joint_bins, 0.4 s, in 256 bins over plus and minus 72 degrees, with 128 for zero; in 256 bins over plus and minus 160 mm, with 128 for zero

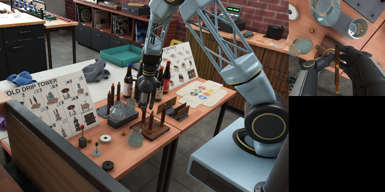R joints -23 41 -39 116 42 38 16, 639 -76 122, 0 0 -100, 50 -87 0, 15, tips 0 -19 175, 30 11 176, 0 20 178, -30 13 176. Torso joints 505. Base. Camera -95 791 772, 58 -67 -46, -72 -69 10

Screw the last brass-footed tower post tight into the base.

116 136 112 128 142 137 192 0 128 129 127 128 128 128 128 128 128 128 128 128 128 128 128 128
